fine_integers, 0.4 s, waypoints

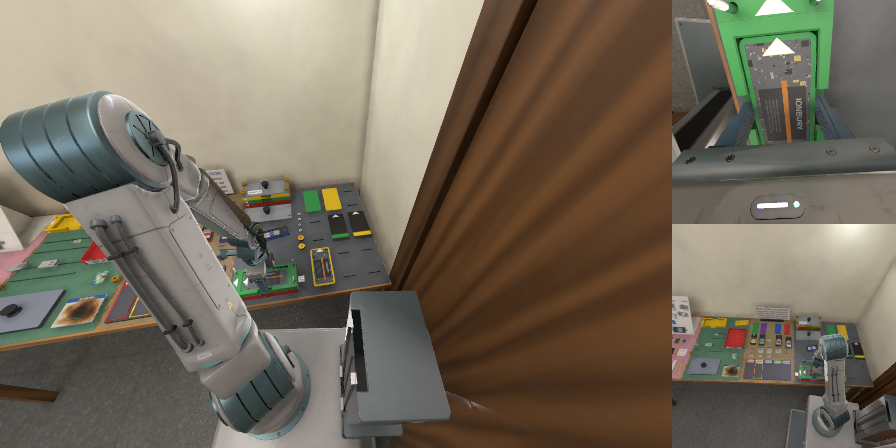R 146 -301 43, 1 0 -100, 15 -99 0, 68. Base. Head -91 47. Camera -78 70 704, -1 -68 -74, -100 2 0
14645,-30112,4318,31320,2363,101,6848,0,0,0,-15914,8272

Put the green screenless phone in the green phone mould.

14654,-30117,4207,31283,2293,10,7848,2,0,2,-15896,8271
